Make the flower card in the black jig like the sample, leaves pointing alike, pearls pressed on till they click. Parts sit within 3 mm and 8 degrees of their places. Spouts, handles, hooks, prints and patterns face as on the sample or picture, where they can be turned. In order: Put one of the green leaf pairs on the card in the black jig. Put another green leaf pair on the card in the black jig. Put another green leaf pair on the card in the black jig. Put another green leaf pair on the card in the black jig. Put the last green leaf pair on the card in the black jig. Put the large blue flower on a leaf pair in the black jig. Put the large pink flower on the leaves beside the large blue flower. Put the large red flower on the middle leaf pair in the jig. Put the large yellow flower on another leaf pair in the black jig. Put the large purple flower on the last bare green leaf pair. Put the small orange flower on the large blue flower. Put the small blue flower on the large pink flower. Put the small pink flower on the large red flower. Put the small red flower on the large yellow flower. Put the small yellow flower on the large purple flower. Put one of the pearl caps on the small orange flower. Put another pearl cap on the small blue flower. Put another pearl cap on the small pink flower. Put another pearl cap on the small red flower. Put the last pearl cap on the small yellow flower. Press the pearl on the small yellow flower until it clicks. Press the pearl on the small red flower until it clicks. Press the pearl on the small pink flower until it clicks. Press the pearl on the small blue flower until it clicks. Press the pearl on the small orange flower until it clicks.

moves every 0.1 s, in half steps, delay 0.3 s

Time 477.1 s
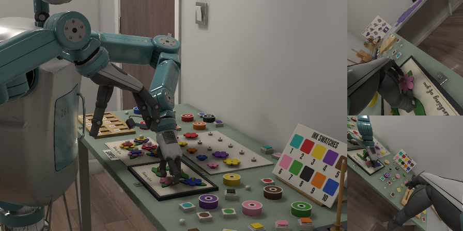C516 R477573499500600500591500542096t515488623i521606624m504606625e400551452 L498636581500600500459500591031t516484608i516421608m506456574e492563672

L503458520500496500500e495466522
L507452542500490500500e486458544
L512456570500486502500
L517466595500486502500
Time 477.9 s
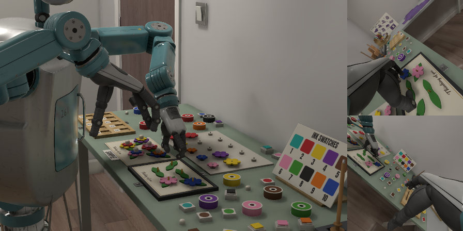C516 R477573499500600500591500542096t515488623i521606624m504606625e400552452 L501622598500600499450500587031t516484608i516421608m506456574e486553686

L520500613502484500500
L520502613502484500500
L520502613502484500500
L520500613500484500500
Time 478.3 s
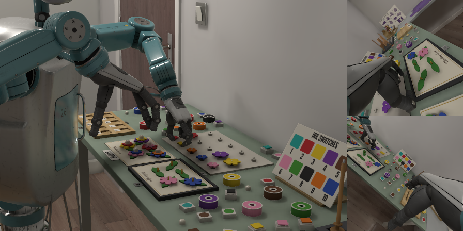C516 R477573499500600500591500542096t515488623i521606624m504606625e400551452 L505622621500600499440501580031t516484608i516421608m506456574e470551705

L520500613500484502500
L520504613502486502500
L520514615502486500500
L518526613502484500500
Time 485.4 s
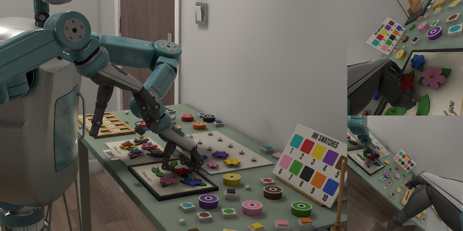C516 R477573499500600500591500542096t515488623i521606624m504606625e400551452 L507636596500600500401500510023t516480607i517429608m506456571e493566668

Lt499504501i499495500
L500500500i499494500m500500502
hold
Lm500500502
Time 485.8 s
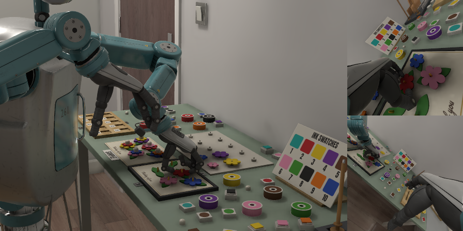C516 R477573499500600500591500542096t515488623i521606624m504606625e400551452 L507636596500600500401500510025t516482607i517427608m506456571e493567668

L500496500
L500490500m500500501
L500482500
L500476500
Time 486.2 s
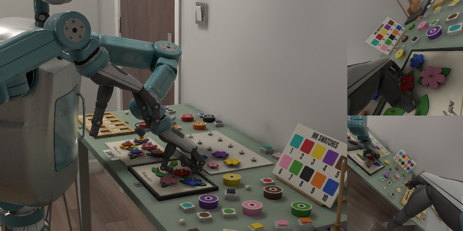C516 R477573499500600500591500542096t515488623i521606624m504606625e400551452 L507636596500600500401500510031t515485608i516421608m506456573e493567668

L510464504500506500500e502468514
L522452513500512500500e497456530
L539450523500520500500e486454550
L557458534500524500500e478458561
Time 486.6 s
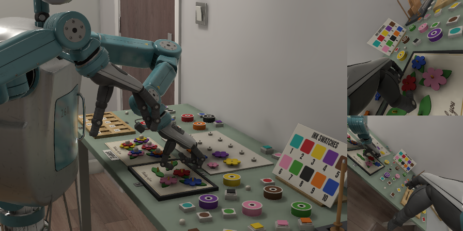C516 R477573499500600500591500542096t515488623i521606624m504606625e400551452 L507633596500600500401500510031t515485608i516421608m506456574e493565668

L573474543500526500500e474468563
L578488547500528502500e472480559
L580504547500528500500e476490543
L578516547498526500500e481496531
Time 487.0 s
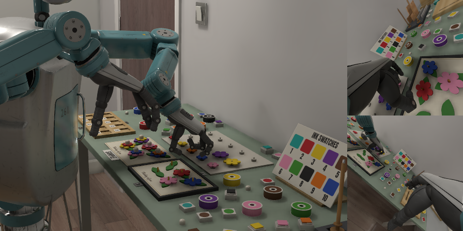C516 R477572499500600500591500542096t515488623i521606624m504606625e400551452 L515623600500600501403500523031t515485608i516421608m506456574e491556677

L575530545500526500500e487504522
L571540542500526500500e496508508
L557540534500524500500e500508500
L539528523500520498500e502506496
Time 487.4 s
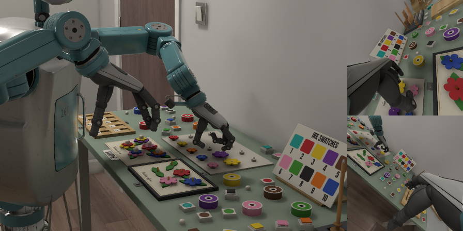C516 R477573499500600500591500542096t515488623i521606624m504606625e400551452 L531623610500600500409499542031t515485608i516421608m506456574e486553686

L520516511500512498500e502504496
hold
hold
L500500500
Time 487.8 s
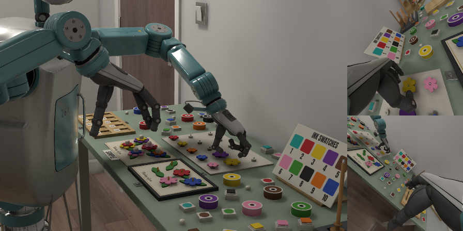C516 R477573499500600500591500542096t515488623i521606624m504606625e400551452 L543631617500600500417499556031t515485608i516421608m506456574e486555687

hold
L500502500
L500510500
L500518500498500500500
L500520500
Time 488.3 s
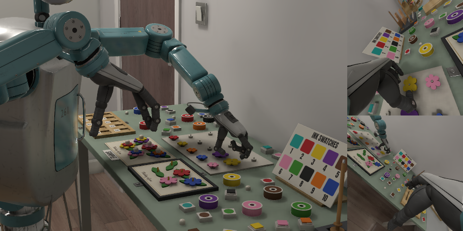C516 R477573499500600500591500542096t515488623i521606624m504606625e400551452 L544632618500600500418500558031t515485608i516421608m506456574e486555687

L500518500
L500512500
L500508500
hold
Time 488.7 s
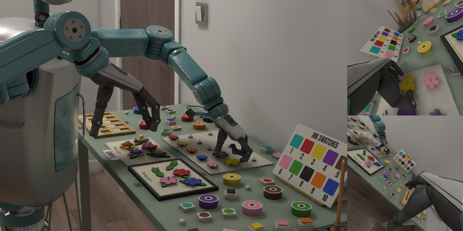C516 R477573499500600500591500542096t515488623i521606624m504606625e400551452 L544635618500600499418500558031t515485608i516421608m506456574e486557686

hold
Lt500499499i500502499
Lt501495499i501505500
Li501505500
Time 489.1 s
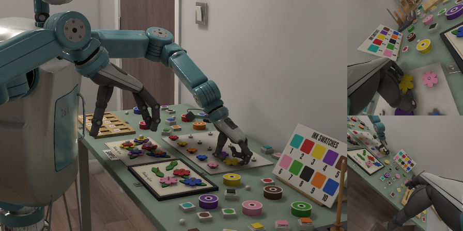C516 R477573499500600500591500542096t515488623i521606624m504606625e400551452 L544636618500600499418500558031t515485608i516421608m506456574e486558686

Lt501495499i501505500
Lt501496500i501505500
Li500505500
Lt500501500i500501500
Li500500499m500500499
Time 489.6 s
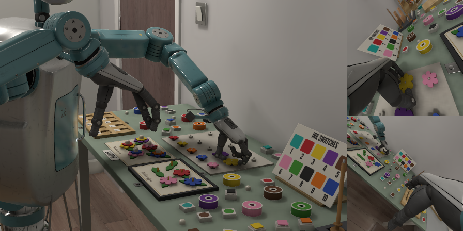C516 R477573499500600500591500542096t515488623i521606624m504606625e400551452 L544636618500600499418500558023t516480606i517427608m506456574e486558686

Lt499501499m500500498
Lt500499499i500501499
L500498500m500500498
L500496500t500499500
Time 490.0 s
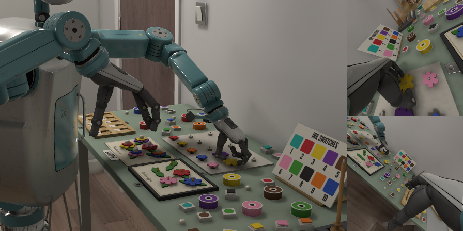C516 R477573499500600500591500542096t515488623i521606624m504606625e400551452 L544636618500600499418500558023t517481607i517428608m506456574e486558686

L500492500
L500488500
L498482500
L488464496500504500500
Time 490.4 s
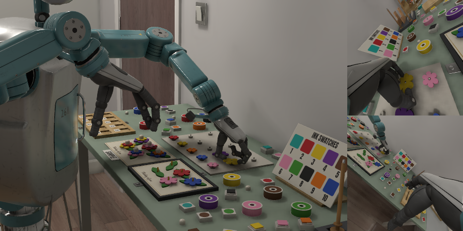C516 R477573499500600500591500542096t515488623i521606624m504606625e400551452 L544636618500600499418500558023t517480606i517428607m506456572e486558686

L476444491500510500500
L453440484500518500500e485460522
L431450476500522500500
L415468469500522500500
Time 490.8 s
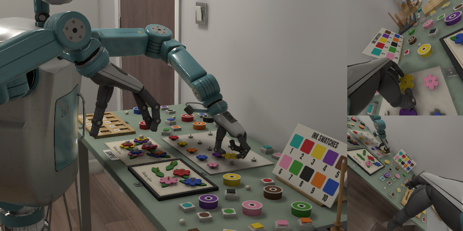C516 R477573499500600500591500542096t515488623i521606624m504606625e400551452 L542630617500600499420501560023t516480606i517428607m506456571e485556687

L409484467500522500500
L407496467500524502500
L407500467502524502500e498498504
L405508465500524500500e502502498
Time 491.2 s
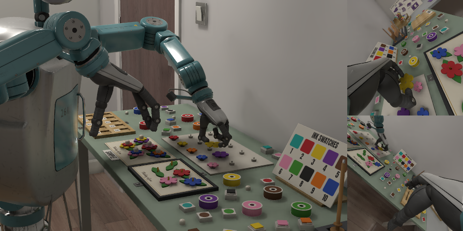C516 R477573499500600500591500542096t515488623i521606624m504606625e400551452 L527621612501600499429501571023t516480606i517428607m506456571e482550692

L405518465500524500500
L409530467500524502500
L417538469500522502500
L433538476500520500500
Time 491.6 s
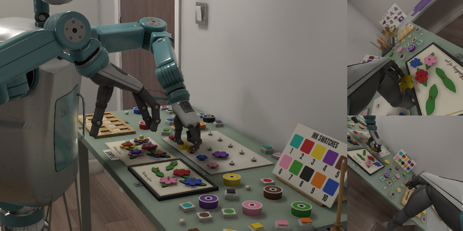C516 R477573499500600500591500542096t515488623i521606624m504606625e400551452 L508622604501600500443501582023t516480606i517428607m506456571e481550693

L455530484500516500500
L476516491500510502500
L490506496
hold
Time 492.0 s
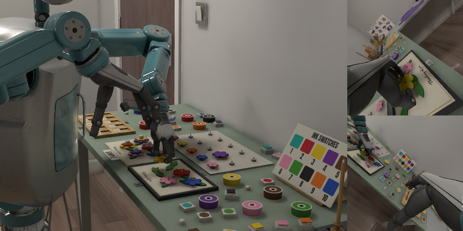C516 R477573499500600500591500542096t515488623i521606624m504606625e400551452 L492629599501600500456500590023t516480606i517428607m506456571e483557690

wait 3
L502500500
L504500502
hold
hold
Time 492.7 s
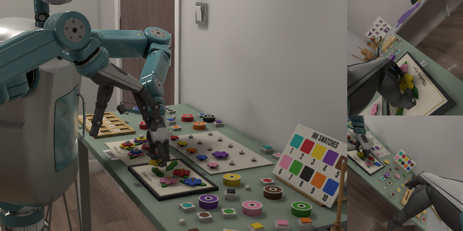C516 R477573499500600500591500542096t515488623i521606624m504606625e400551452 L490630598500600500459500591023t516480606i517428607m506456571e484558689

hold
L500506498
L498512498500502498500
L498516498
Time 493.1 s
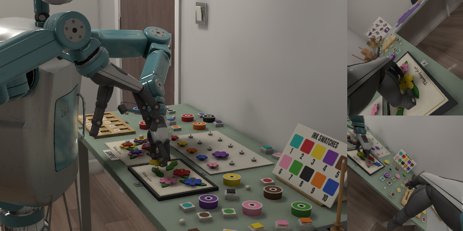C516 R477573499500600500591500542096t515488623i521606624m504606625e400551452 L490630598500600500459500591023t516480606i517428607m506456571e484558689

L500516500
L500516500
L500514500i500501500
L500512500
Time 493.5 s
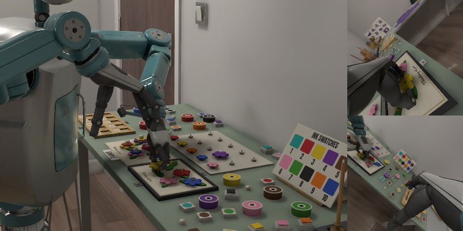C516 R477573499500600500591500542096t515488623i521606624m504606625e400551452 L490633598501600500459500591023t516480606i517428607m506456571e484560689

Lt500501500i500499500
L500502500t500502500i500498500
Lt499502500i500497500
Lt499504501i499495500m500500501
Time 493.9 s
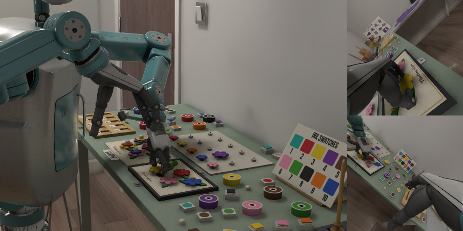C516 R477573499500600500591500542096t515488623i521606624m504606625e400551452 L490635598500600500459500591023t516480606i517428607m506456571e484562689

Li499495500m500500502
hold
hold
L500496500m500500501
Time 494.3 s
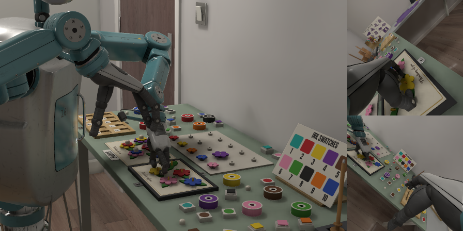C516 R477573499500600500591500542096t515488623i521606624m504606625e400551452 L490635598501600500459500591028t516483607i516424607m506456572e484562689

L500490500
L500484500e502482500
L502476502500498500500
L512464508500494500500
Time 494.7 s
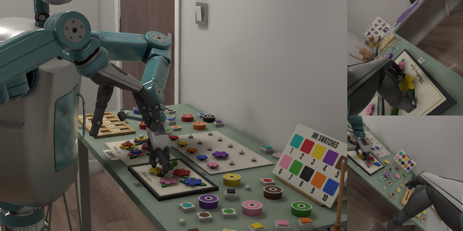C516 R477573499500600500591500542096t515488623i521606624m504606625e400551452 L490635598501600500459500591031t515485607i516422607m506456574e484562689

L525452519500488500500
L545452536500482500500
L562462548500478500500
L574478557500478502500
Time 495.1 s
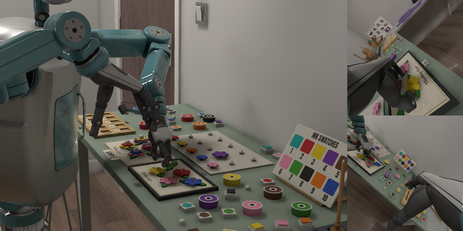C516 R477573499500600500591500542096t515488623i521606624m504606625e400551452 L492629599501600500457501590031t515485607i516422607m506456574e484558690

L580490561500478502500e475478527
L582496563500476500500
L580500563500476500500
L580510563502476500500
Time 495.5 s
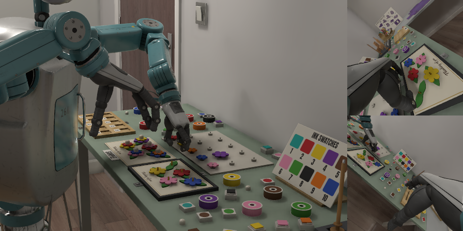C516 R477573499500600500591500542096t515488623i521606624m504606625e400551452 L505622609500600500443500583031t515485607i516422607m506456574e478551697

L580520563502476500500
L576534559500476500500
L570542554500478498500
L555536542500480498500e508512492
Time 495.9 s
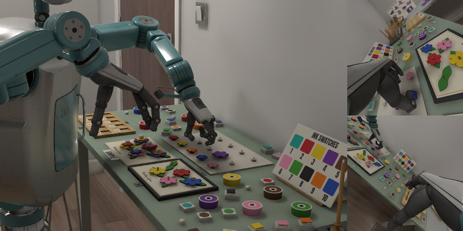C516 R477573499500600500591500542096t515488623i521606624m504606625e400551452 L522623622499600500430500571031t515485607i516422607m506456574e474550701

L535526527500484498500
L518514513
L506506504502498500500
hold
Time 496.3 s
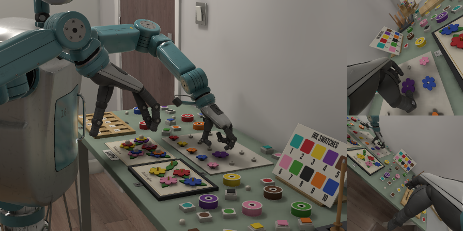C516 R477573500500600500591500542096t515488623i521606624m504606625e400552452 L535630633500600500420500560031t515485607i516422607m506456574e475553700

hold
hold
hold
hold
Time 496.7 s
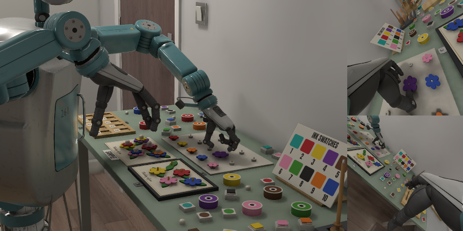C516 R477573499500600500591500542096t515488623i521606624m504606625e400552452 L536632634500600500419500558031t515485607i516422607m506456574e476553700

L498500500
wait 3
L502508498498498500500
L502516498
L502520500
L502518500
L500514500
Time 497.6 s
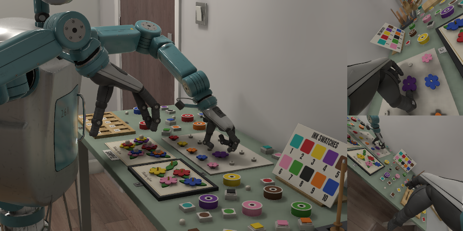C516 R477573499500600500591500542096t515488623i521606624m504606625e400552452 L536633633500600499418500558031t515485607i516422607m506456574e476554700

L500508500
L500504500
hold
hold
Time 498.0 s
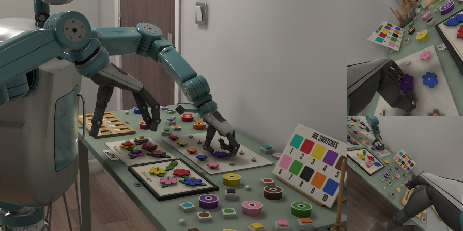C516 R477573499500600500591500542096t515488623i521606624m504606625e400552452 L536636633500600499418500558031t515485607i516422607m506456574e476556699

Lt500498499i500503500
Lt501496499i501505500
Lt501496499
Lt501495500i501505500
Li500505500
Lt500497500i500505500
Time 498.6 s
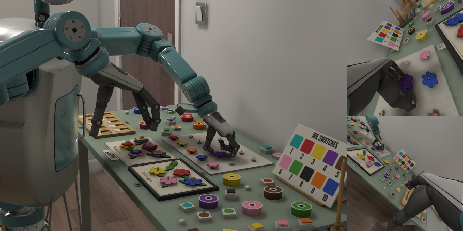C516 R477573499500600500591500542096t515488623i521606624m504606625e400552452 L536636633500600499418500558028t516483607i516424607m506456574e476556699

Lt500501500i500500499
Li500499499m500500499
Lm500500498
L500498500t500499499i500501500
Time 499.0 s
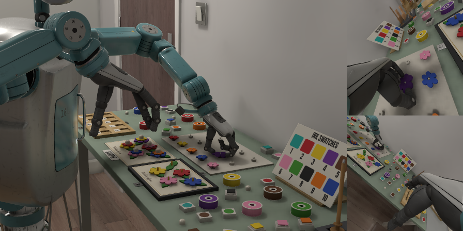C516 R477573499500600500591500542096t515488623i521606624m504606625e400552452 L536636633500600499418500558022t517480607i517429608m506456574e476556699

hold
L500496500m500500499
L500492500
L500486500
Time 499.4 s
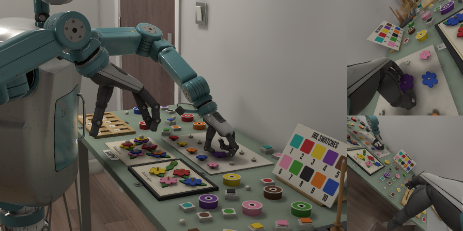C516 R477573499500600500591500542096t515488623i521606624m504606625e400552452 L536636633500600499418500558023t516481607i517428607m506456572e476556699

L498478498
L488462494500494500500
L476448485500486500500
L457446474500478500500
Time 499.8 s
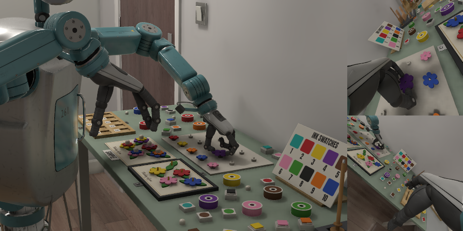C516 R477573499500600500591500542096t515488623i521606624m504606625e400552452 L536635633500600499418500558023t517480606i517428607m506456571e476555699

L439456464500474500500e496486504
L427474457500472500500
L424488453500474500500
L422504451500474502500
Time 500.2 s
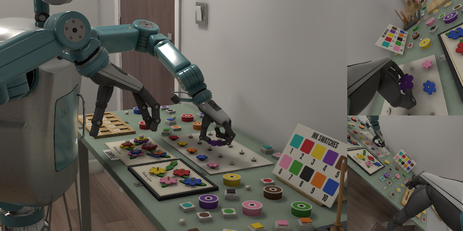C516 R477573499500600500591500542096t515488623i521606624m504606625e400552452 L531625630500600499413500550023t517480606i517428607m506456571e474553701

L422518451500472502500
L424530453500472500500
L431536458500472500500
L447532468500476500500e536534441
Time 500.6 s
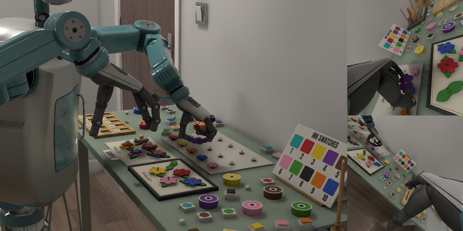C516 R477573499500600500591500542096t515488623i521606624m504606625e400552452 L516622621500600499405500532023t517480606i517428607m506456571e477554699

L465524479500482500500
L482514489500490500500
hold
hold
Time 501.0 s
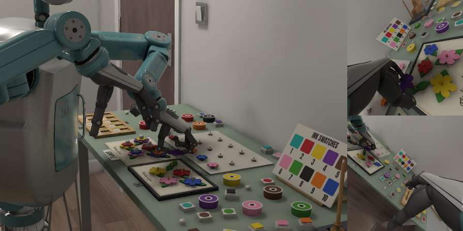C516 R477573499500600500591500542096t515488623i521606624m504606625e400551452 L502628612501600499401501513023t517480606i517428607m506456571e485562687

hold
L500506502502502502500
L502514504
L500518502502502502500
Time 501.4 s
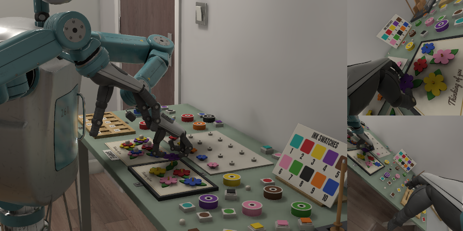C516 R477573500500600500591500542096t515488623i521606624m504606625e400551452 L499630611501600499400501509023t517480606i517428607m506456571e487564684

L500520502
L500520500
L500518500
L500512500
